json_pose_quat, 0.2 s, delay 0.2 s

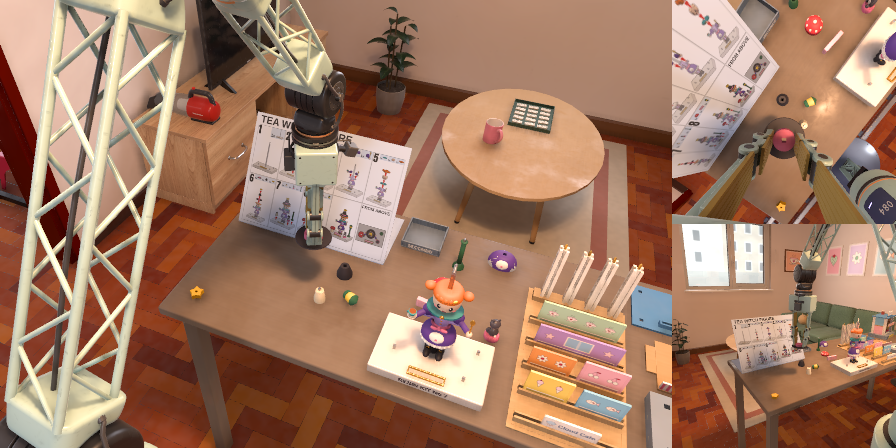R 667 -61 179, 1 2 -100, -89 -46 -2, 41. Camera -125 -415 956, 70 27 -66, 38 -92 3
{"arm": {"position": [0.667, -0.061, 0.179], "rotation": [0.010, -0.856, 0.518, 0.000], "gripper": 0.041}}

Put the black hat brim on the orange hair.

{"arm": {"position": [0.645, -0.138, 0.239], "rotation": [-0.002, -0.915, 0.404, 0.000], "gripper": 0.036}}
